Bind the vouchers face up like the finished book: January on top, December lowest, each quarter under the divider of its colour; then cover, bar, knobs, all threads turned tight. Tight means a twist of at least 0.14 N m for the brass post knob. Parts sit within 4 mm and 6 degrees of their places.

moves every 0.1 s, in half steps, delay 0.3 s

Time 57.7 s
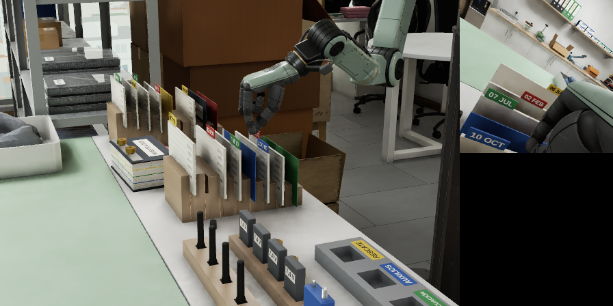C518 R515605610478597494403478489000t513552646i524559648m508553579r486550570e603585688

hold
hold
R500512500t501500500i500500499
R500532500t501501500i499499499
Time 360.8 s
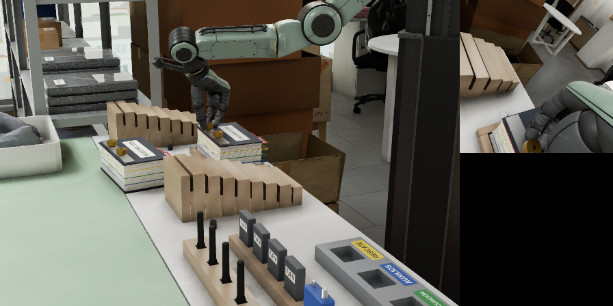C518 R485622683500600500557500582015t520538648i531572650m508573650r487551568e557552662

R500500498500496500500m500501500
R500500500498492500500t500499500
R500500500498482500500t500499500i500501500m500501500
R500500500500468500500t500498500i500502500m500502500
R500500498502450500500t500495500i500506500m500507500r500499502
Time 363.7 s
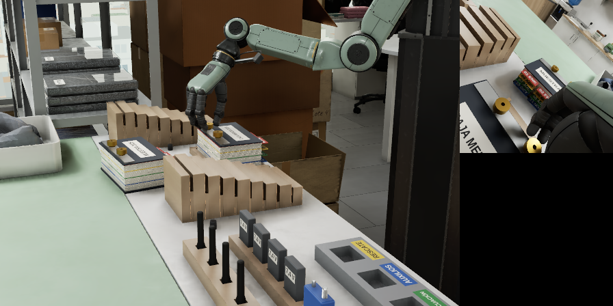C518 R486622684500600501430500429030t519531648i531580650m509581650r487549580e587573681

R500498500500434498500
R500498498500448498500
R500498500500472498500
hold
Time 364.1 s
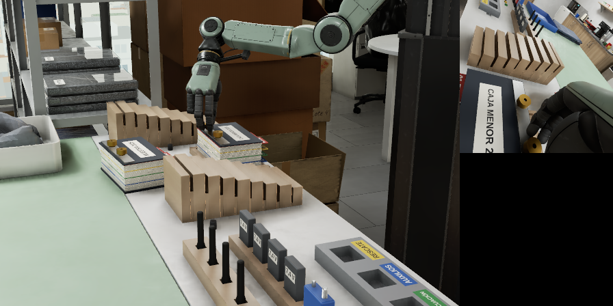C518 R486622684499600500481500402030t519531648i531580650m509581650r487549580e570562688

hold
Rm500499500
Rt500503500i500496500m500495500
Rt500504500i500495500
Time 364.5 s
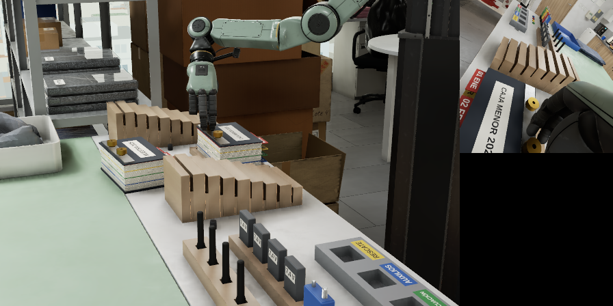C518 R486621684500600500499500400030t519531648i531580650m509581650r487549580e562555689

Rt500504500i500495500m500495500
Rt500504500i500495500m500495500
Rt500503500i500499500
Rt500503501m500499500
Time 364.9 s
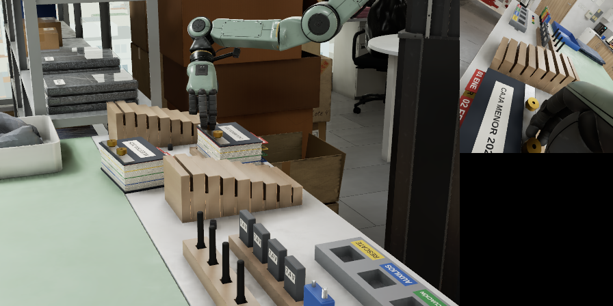C518 R486621684500600500499500400023t520534648i531577650m509577650r487549580e562555689

Rt501507498i499495498m499495498r500500499
Rt502518494i498489496m499490495r500500496
Rt501515495i498490497m499491496
Rr500500496
R502498500500512500500t501515496r500500497
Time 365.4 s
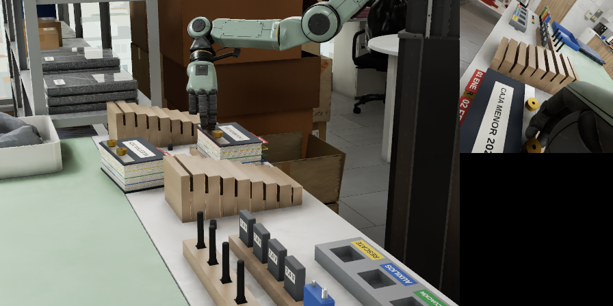C518 R486621684500600500499500400019t520537649i531575650m508575650r487549580e562555689

R502498500500530500500r500500497
R500500500500550500500t502514495r500500497
R500500500500566500500t502515495r500501497
R502500500502574502500
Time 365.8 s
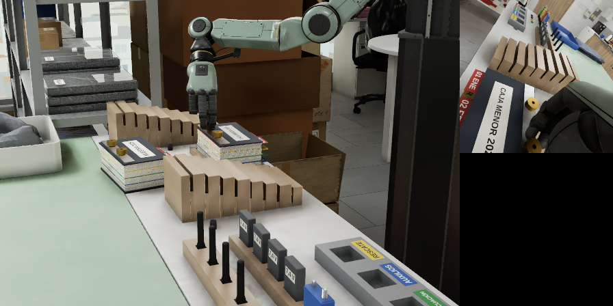C518 R486622684500600500495500400016t519538648i531574650m508573649r487549575e563556689

R502500500502576502500t502518494i499490497m500491496r500501497
R502500498500576500500t502521493i498488496m500490496r500501497
R502500498500574500500
R502500498500570500500i498488496m499489496r500501498
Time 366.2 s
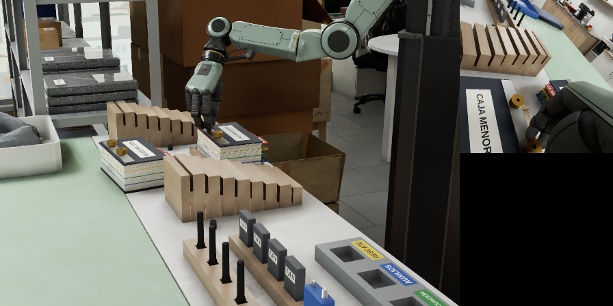C518 R486622684500600500451500413016t520538648i531574650m508573649r487549571e578567685

R500500498502566500500r500501499
R500500498502564500500
R502500498502562500500
R500500498502560500500
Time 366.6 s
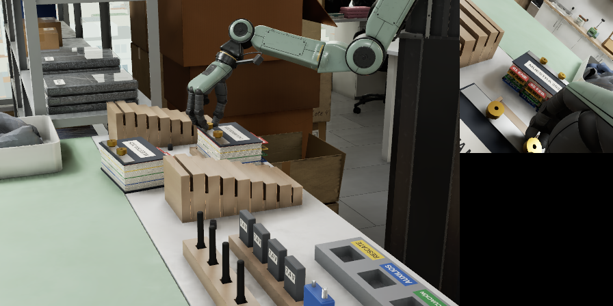C518 R486622684500600499412500453016t519539648i531574650m508573650r487551568e592576679

R500500500502560500500t501519494i498490497m500491496
R500500500500560500500
R500500498500560500500t501518494
R500500498500560500500i498491497
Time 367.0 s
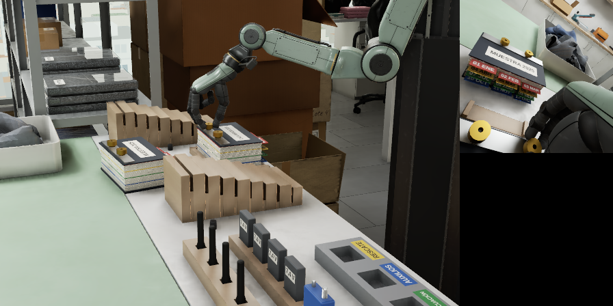C518 R486622683500600500400500500015t520539648i531573649m507572650r487551567e600579673

R500500498500560498500t500517495m501492497
R500500498500562498500t500516495
R500500498502564498500
R500500498500568498500
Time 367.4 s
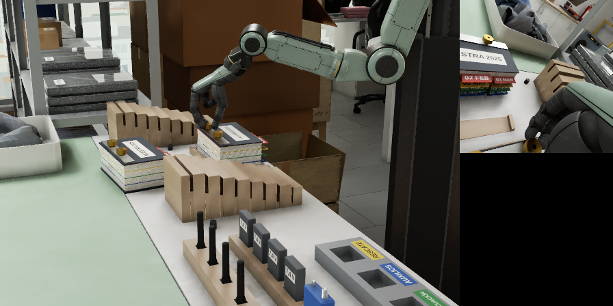C518 R486622683499600499410500544015t520538648i531573650m507572650r487551567e600579669

R500500498500572500500
R500500498500576500500t500515496i498492498m499492497
R498500500500580498500t500514496
R498500500500580498500m500493497
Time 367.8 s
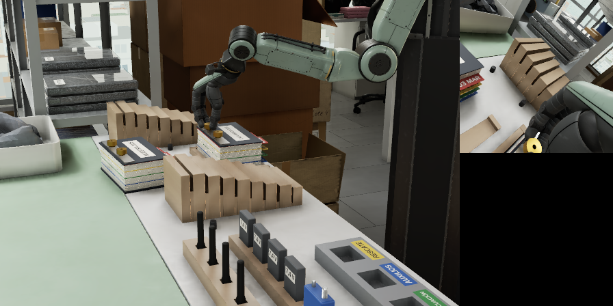C518 R486622683500600500442500582015t519538648i531573650m508573650r487551567e592576666

R500500500500578498500i498493498
R500500500498576500500t501513496
R500500500498570500500t501512496m500494497
R500500500498560498500i499493498
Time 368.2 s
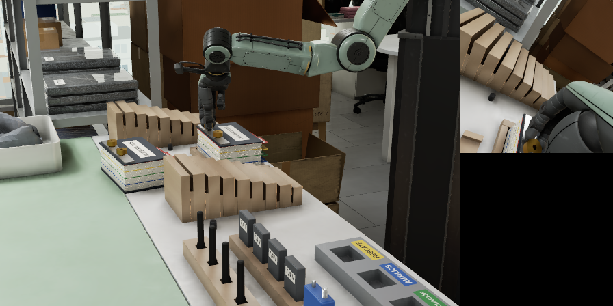C518 R486622683499600501498499600015t519538648i531573650m508573650r487551567e576568662

R500498498498536498500
R500498498500514500500t501515495i499492497m499493497
Rt501516495i498491497m499492497
Rt501517495m500491497
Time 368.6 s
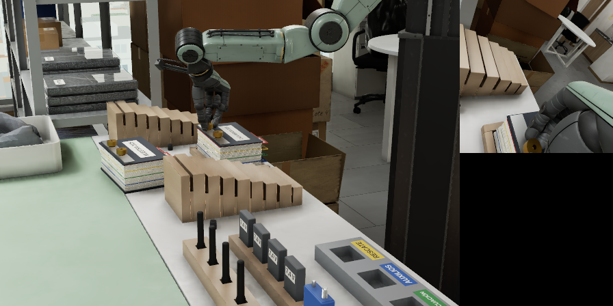C518 R485622683500600500549500587016t519538648i531573650m508573650r487551567e559555661

R500498500498498500500t501515496i498492498m500492497
Rt500506499i499497499m500497499
Rt500499500i501500500m499500500
R500500498500496500500i500501500m500501500
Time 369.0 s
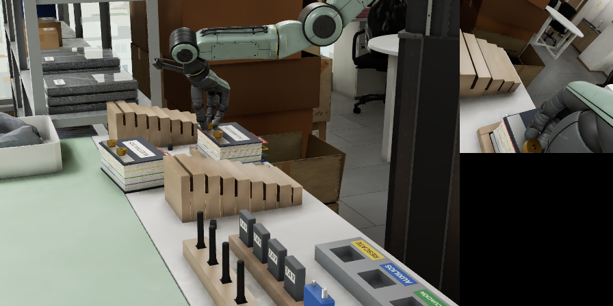C518 R485622683500600501555499584015t519538648i531573650m508573650r487551567e557553661

R500500498500492500500m500501500
R500500500500480500500t500499500i499501500m500501500
R500500500500466500500t500498499i500502499m500502499
R500500498500450502500t500495499i500504499m500505499
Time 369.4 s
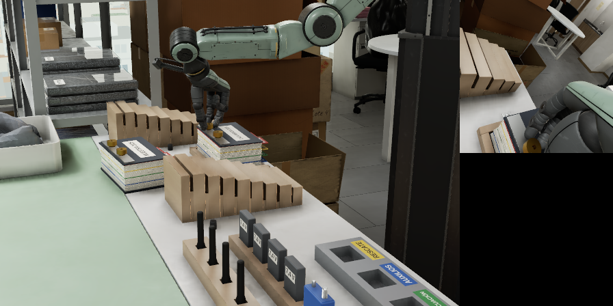C518 R485622683500600500553500585018t520536648i532574650m507574650r487551567e558553662

R502500498500434502500t500496500m500505499
R502500500500426500500t500499500m500504499
R502500500500422500500t500500501i500502501m500502501r500499503
R502502500502420502500r500498507
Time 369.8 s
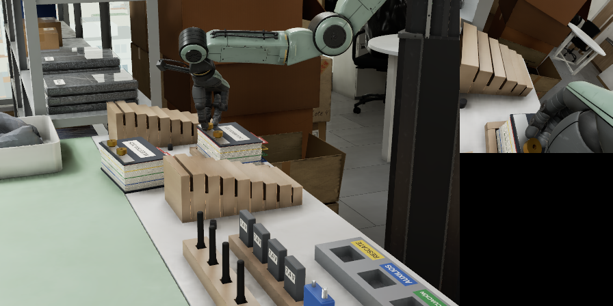C518 R485622683500600500530500595023t519535647i532576649m507577650r487551567e566561661

R502502500502420502500t500499501r500497508
R502500500500424500500i499501500r500498508
R502500502500428500500m501500500
R502502502498430502500r500500503
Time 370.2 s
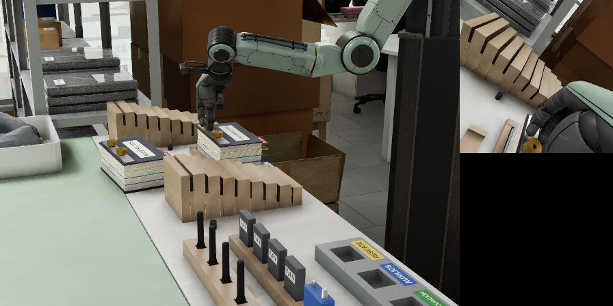C518 R486622683500600500472500596028t519533648i532580650m508581650r487550570e584572663

R502502502498434502500r500500502
R500502500498438502500
R500500500500440502500
R502500502500440500500
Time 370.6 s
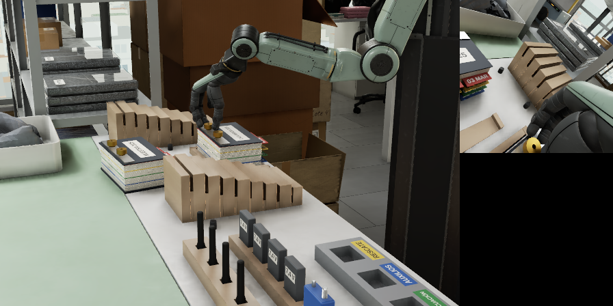C518 R486622683501600500424500565030t519532649i531581650m508581650r487548578e596578667

R500502502498440500500
R500500502498442500500
R500500502498440500500
R500500502498440500500
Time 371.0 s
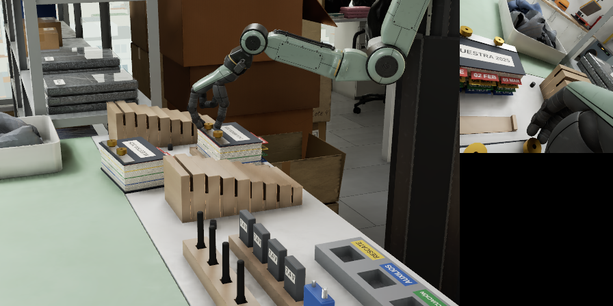C518 R486622683500600501403500524030t519532649i531581650m509581650r487548580e601579671

R500500502498438500500
R500500500498436500500
R500500500498434500500
R500500502500428500500
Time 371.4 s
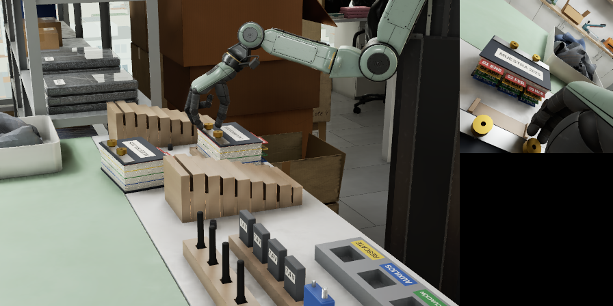C518 R486622684500600501402500478030t519532649i531581650m509581650r487548580e597578675

R500500502500424498500
R500500502498422498500
R500500502498422498500
R500500500500426498500
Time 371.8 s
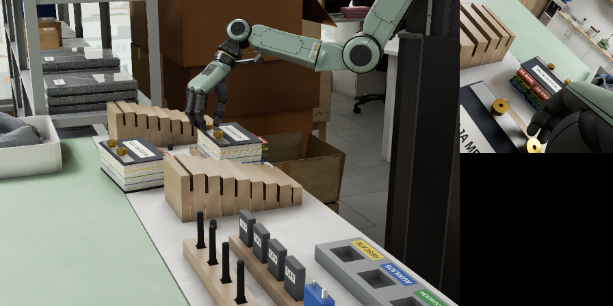C518 R486622684499600500426500433030t519532649i531581650m509581650r487548580e587573681

R500498500500436498500
R500498500500452498500
R500498500500474500500
hold
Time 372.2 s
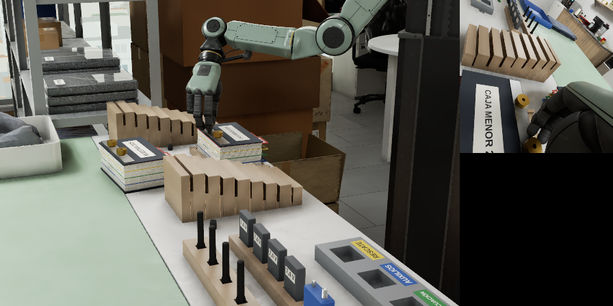C518 R486622684499600500476500403030t519532649i531581650m509581650r487548580e570562688

hold
Rt500501500i500498500m500498500
Rt500505500i500495500m500495500
Ri500494500m500494500
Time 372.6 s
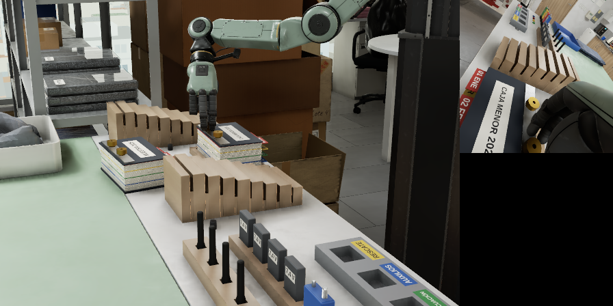C518 R486622684499600500499500400030t519532649i531581650m509581650r487548580e563555689

Rt500505500i500494500m500494500
Rt500504500i500496500
Rt501508498i499495499m499495498r500500499
R500500500500502498500t502520493i499490496m499490495r500500497
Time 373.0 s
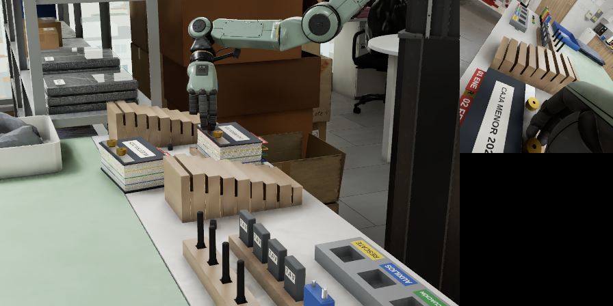C518 R486622684499600500499500400022t519535649i531577650m509577650r487548580e563555689

R500500500500514498500t503525491i498488495m499488494r500500496
R500500500500532500500t502521493i499490496m500490495
R502498500500552502500t502522493i498489497m499489496r500500496
R502498498500568502500
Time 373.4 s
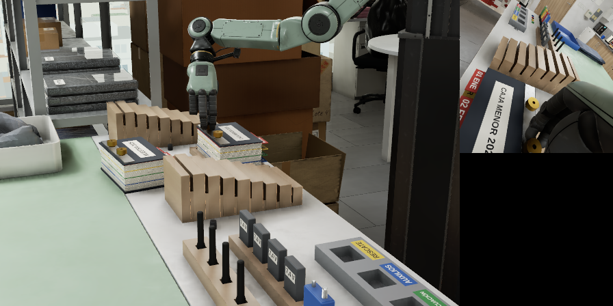C518 R486622684500600500497500400017t519538648i531573650m508574650r487548578e562555689

R502500498500576500500m499488495r500500497
R500500500500580500500t503521493m500489495r500501497
R500500500502578500500t503518494i498491497m500490496r500501497
R500500498502574500500t502517495i499492497m500491496r500501497
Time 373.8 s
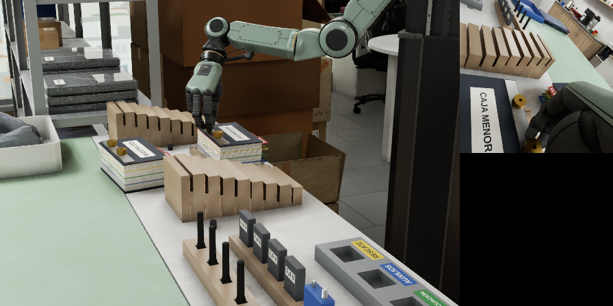C518 R486622684500600500455500411016t519538648i531573650m508574650r487548573e574565687

R500500498500572502500t502516495r500501497
R502500500500568502500i499493498m500492497
R502500498502564500500r500502498
R500500498502562500500
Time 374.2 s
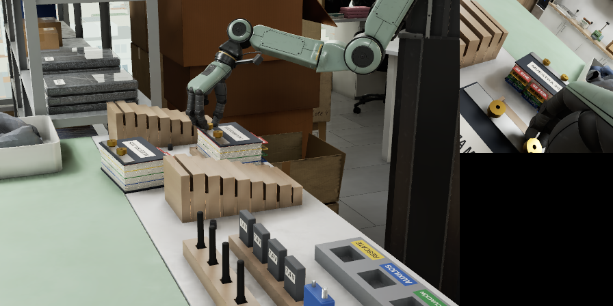C518 R486622684500600500413500450016t519538648i531573650m508574650r487549570e590574680

R500500498500560500500
R500500498500558500500t502515496
R500500498500558500500
R500500498500560500500
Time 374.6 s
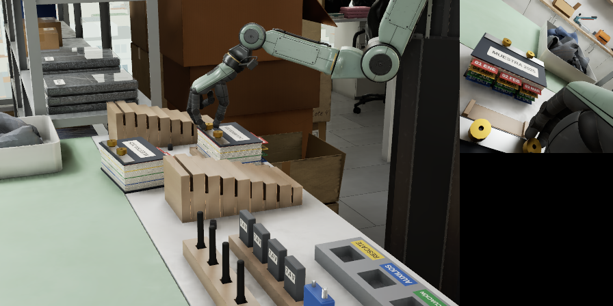C518 R486622684500600500400500498017t519538648i531573650m509574650r487551567e599579674

R500500498500562498500
R500500498500562498500t502514496m499492497
R500500498502564498500t502513496i499493498
R500500498502566498500
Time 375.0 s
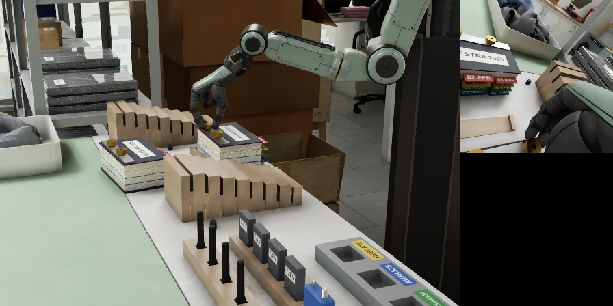C518 R486622683499600499409500542017t519538648i531573650m509574650r487551567e601579670

R498500500500570500500
R498500500500572500500
R500500498500576498500
R498500498498580498500t502515496
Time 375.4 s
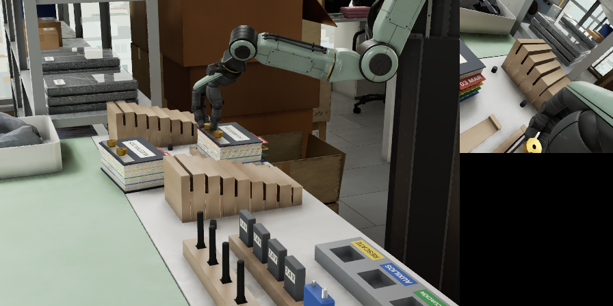C518 R486622683500600500440500580017t519538648i531573650m508574650r487551567e594577666

R498500500498580498500
R500500500500578498500
R500500500500572498500
R500500500498564498500
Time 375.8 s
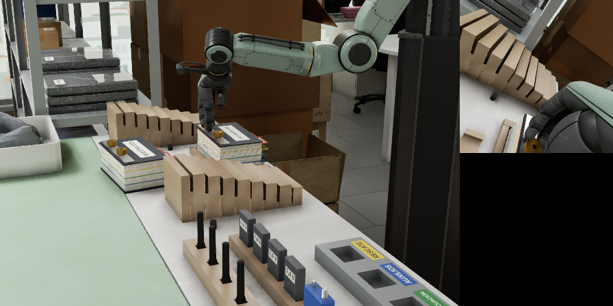C518 R486622683499600500496500600017t519538648i531573650m508574650r487551567e580570662

R500498500498546500500
R500498500498520500500
hold
hold
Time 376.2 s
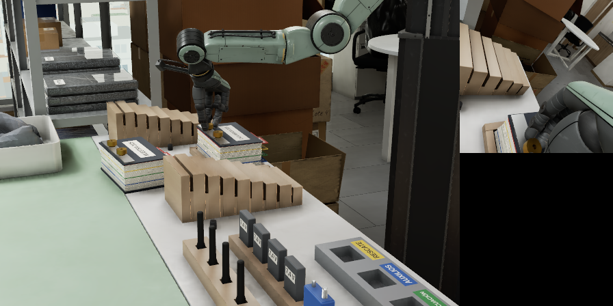C518 R485622683500600500545500589017t519538648i531573650m508574650r487551567e562558661

Rt502513496
Rt501507499i499497499m500496499
Rt499500500i500499500m500499500
R500500498500496500500t500499500i500501500m500501500
R500500498500494500500
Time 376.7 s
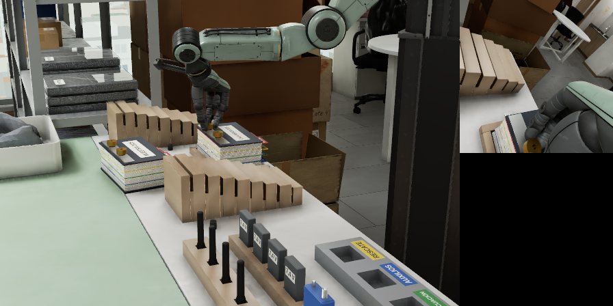C518 R485622683500600500549500587017t519538648i531573650m508574650r487551567e559555661

R500500498500486500500t500500499i500501500m500501500
R500500500500472500500t500499500i500501500m500501500
R502500500500454500500t500495500i500505500m500505500r500500501
R502500498500436500500t500495500i499507499m500506499r500498506
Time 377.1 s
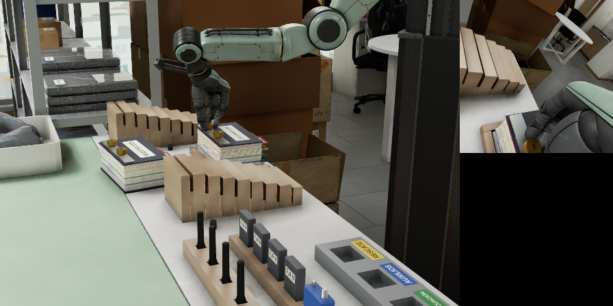C518 R485622683500600500546500589020t519536649i531575650m508576651r487551567e560556661

R502500498500426500500i499505499m500504499
R502500500500422502500t500499500r500499506
R502502502500422502500r500499506
R502502502502422502500i500499500r500499506
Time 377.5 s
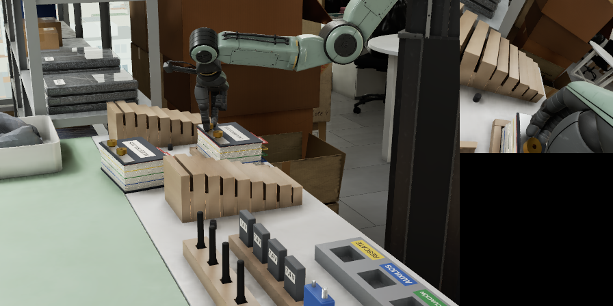C518 R486622683501600499508500600030t519532648i531580650m508581650r487550571e570564661

R502500500500422502500
R502500500500428502500
R502500500500432502500r500500501
R500502500498434500500
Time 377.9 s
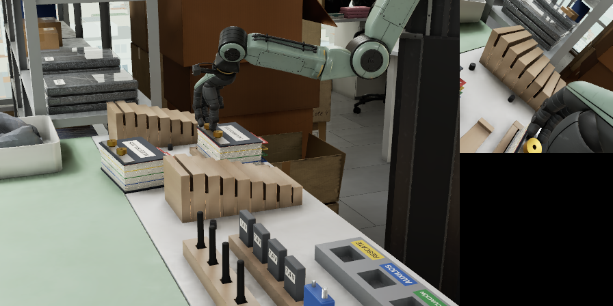C518 R486622683501600500450500586031t519531648i531581649m508581650r487548578e588574664

R500502502498438500500
R500502502498440502500
R502500502498440502500
R502500502500440502500
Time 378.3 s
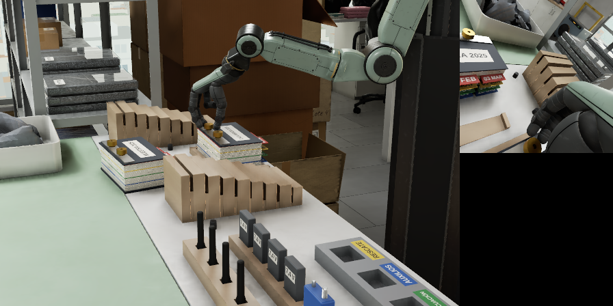C518 R486622683501600500413500550030t519531648i531580649m508581650r487548580e598578668

R500500502500440500500
R500502502498440500500
R500500502498440500500
R500500502498438500500
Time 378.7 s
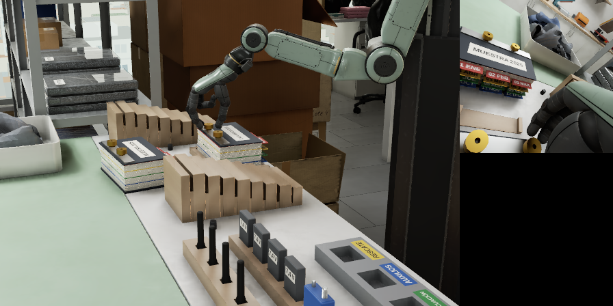C518 R486622684500600501400500506030t519531648i531580649m508581650r487548580e601579672

R500500502498434500500
R500500500498430498500
R500500502500428498500
R498500502500426500500
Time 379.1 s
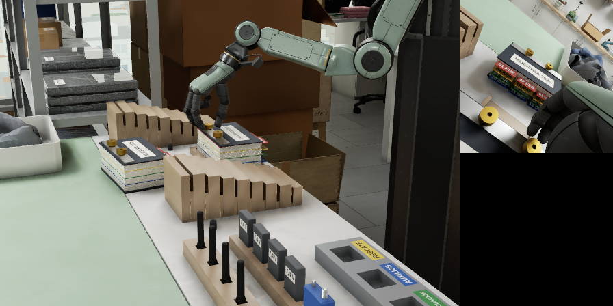C518 R486622684499600500409500459030t519531648i531580649m508581650r487548580e595577677

R500500500498422498500
R500498502498420498500
R500498502500426498500
R500498500500436498500
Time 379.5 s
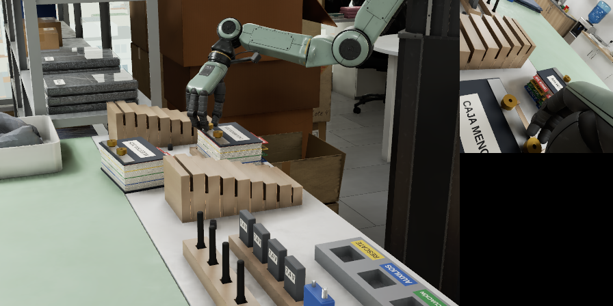C518 R486622684499600500445500417030t519531648i531580649m508581650r487548580e582570684

R500498500500456498500
R500498500500480500500
hold
hold
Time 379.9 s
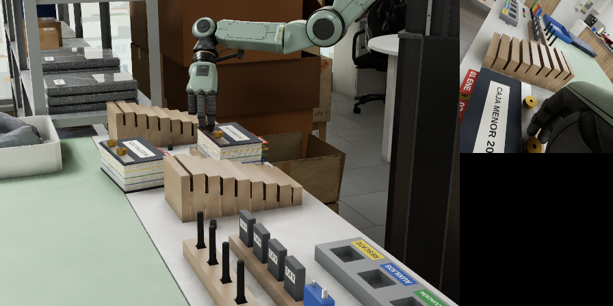C518 R486622684500600500494500400030t519531648i531580649m508581650r487548580e565558689

hold
Rt500503500i500498500m500497500
Rt500507500i500495500m500493500
Rt500510500i500492500m500490500
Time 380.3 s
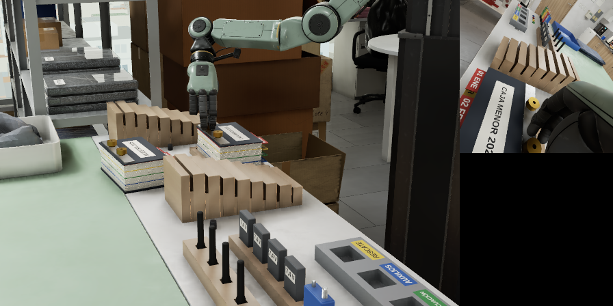C518 R486622684499600500499500400030t519531648i531580649m508581650r487548580e563555689

Rt500504500i500497500m500495500
Rm500501500
Rt502513496i499495498m499493497r500500498
Rt503527490i498488496m499486494r500500496
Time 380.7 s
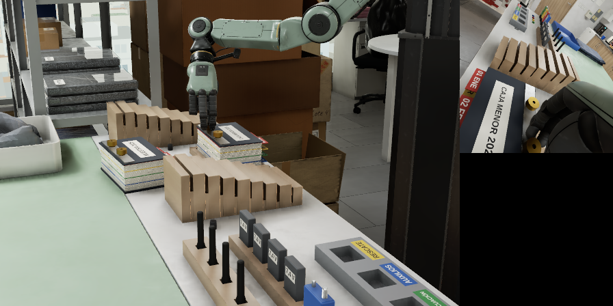C518 R486622684499600500499500400018t519538649i531575650m508575650r487548580e563555689

Rt505537484i497482494m499480491
R500498498500510500500t503529488i498486495m499485493r500500496
R502498498500526500500t503524491i498489496m499488494r500500497
R502500498500546500500m499489495r500500497
R500500498500564500500t503526490i498488496m500487494r500501497
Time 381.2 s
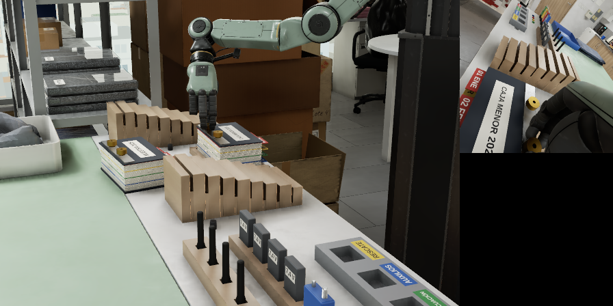C518 R486622684500600500498500400014t520540648i530574649m508573650r487548576e563555689

R502500498500574500500t503524491i498489496m500489495r500501497
R502500498500578500500t503527489i498488496m500488494r500501497
R500500498500580500500t504531487i498485495m500485493r500501497
R500500498502576502500
